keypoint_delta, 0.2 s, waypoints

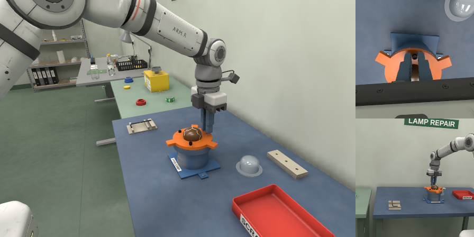R 78 305 575, -1 100 0, 49 0 -87, 11. Camera 419, -2 42 91, 100 4 0

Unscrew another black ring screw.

R500500500494500510506500490
